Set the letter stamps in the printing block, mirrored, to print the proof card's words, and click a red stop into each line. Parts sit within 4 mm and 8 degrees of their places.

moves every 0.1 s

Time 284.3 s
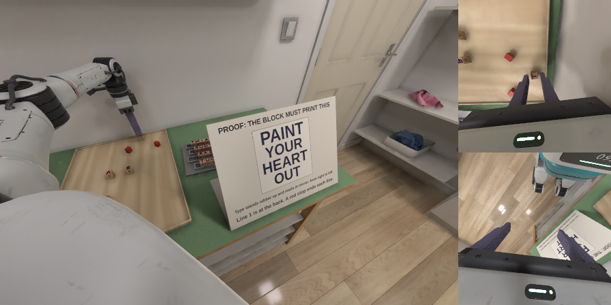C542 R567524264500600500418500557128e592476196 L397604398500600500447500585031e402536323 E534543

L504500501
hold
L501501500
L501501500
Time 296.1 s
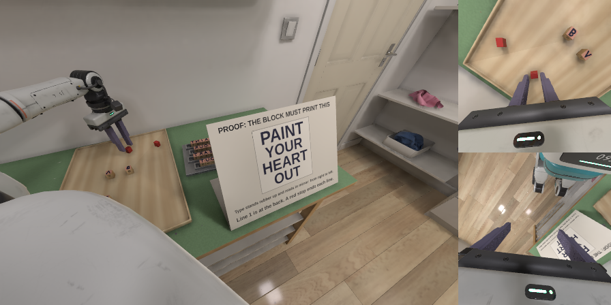C542 R567524264500600500418500557128e592476196 L391609376500600499474500404031e382538302 E534543

L500507500501500500469
hold
hold
hold
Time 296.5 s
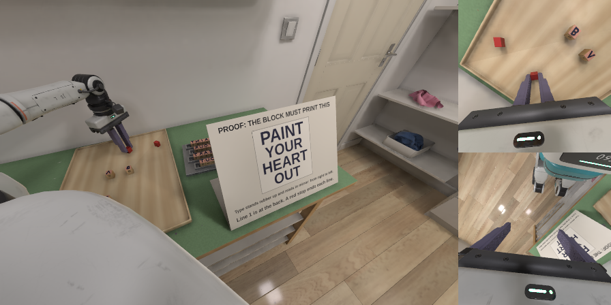C542 R567524264500600500418500557128e592476196 L391611376500600500474500404019e381538302 E534543

hold
hold
L500498500
L500491500
L500483500
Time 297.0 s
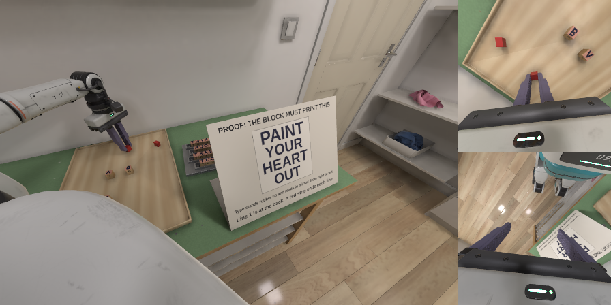C542 R567524264500600500418500557128e592476196 L391608376500600500474501404019e381538302 E534543

L499477500
L501475499
L509478498499498500500
L520483496499496500500
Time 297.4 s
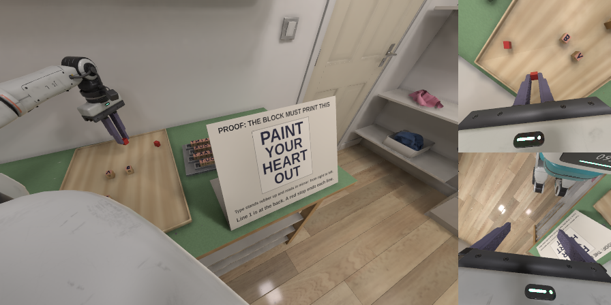C542 R567524264500600500418500557128e592476196 L393598376500600500476500403019e381537302 E534543

L537489492500492500500
L551493488500488500500
L558497486500486500500
L559499486499486499500
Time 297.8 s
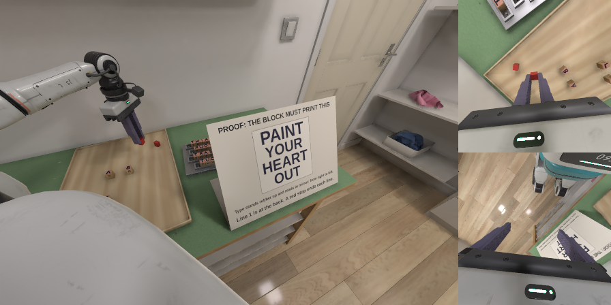C542 R567524264500600500418500557128e592476196 L415596371499600501493501400019e382537303 E534543

L559500486499486498500
L559500486500486499500
L559500486500487499500
L558500487499487499500
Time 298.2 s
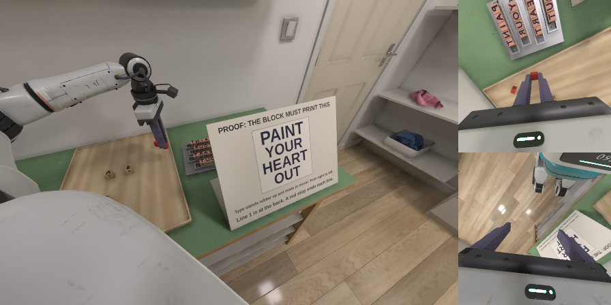C542 R567524264500600500418500557128e592476196 L440596364499600500514501401019e387537310 E534543

Re500500500 L552500488499487499500e519496520
L544501490500489499500
L533502492500492499500
L523505494500495499500
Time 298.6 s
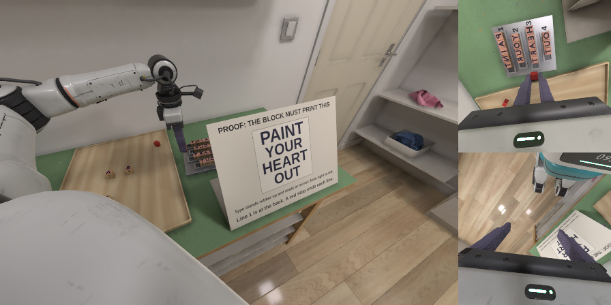C542 R567524264500600500418500557128e592475196 L458597360499600500528500404019e395535318 E534543

L513508497500497499500
L505510499
L501508500
L500505500
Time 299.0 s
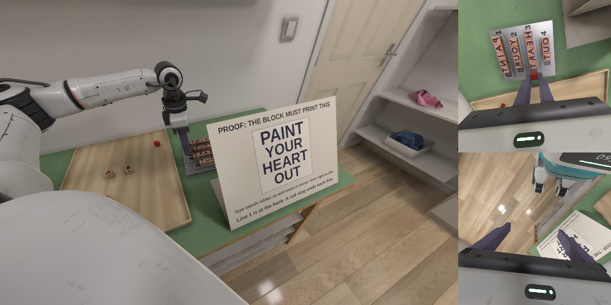C542 R567524264500600500418500557128e592476196 L460600360500600500530500405019e397536319 E534543

hold
L500501500
hold
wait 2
L501504501504500501500
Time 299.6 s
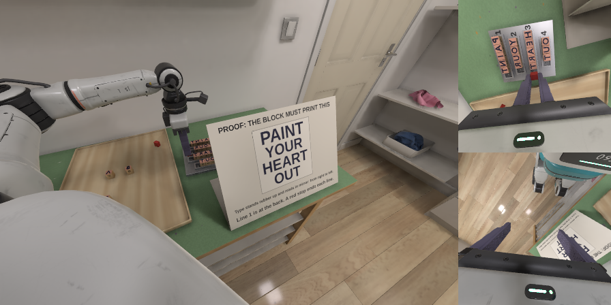C542 R567524264500600500418500557128e592476196 L460600360500600500530500405019e397536319 E534543

L501508502508500503500
L501510500510500503500
L502510500510500502500
L502509500
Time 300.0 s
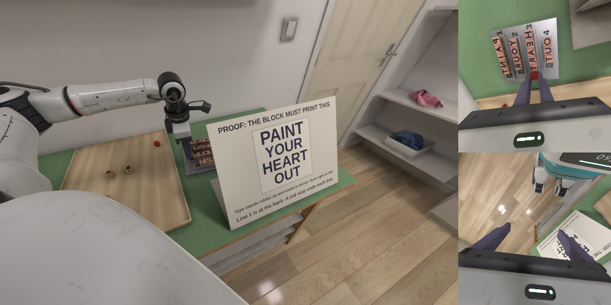C542 R567524264500600500418500557128e592476196 L461604360496599514529514405019e396537318 E534543

L501507500501500501500
L500504500
L499502499
L499501498
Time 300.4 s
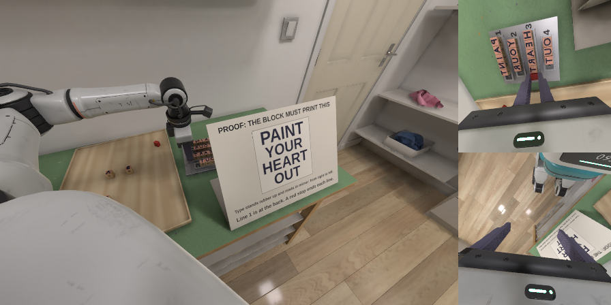C542 R567524264500600500418500557128e592476196 L461606360495599515529515406019e396537318 E534543

L499501498499500499500
L499502500492500498500
L499503501486500496500
L500504501489500497500
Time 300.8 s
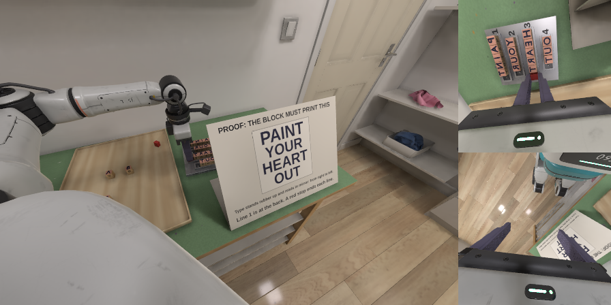C542 R567524264500600500418500557128e592476196 L461607360499600503530504405019e397537319 E534543

L500505500
L500506500
L500507501
L500507501
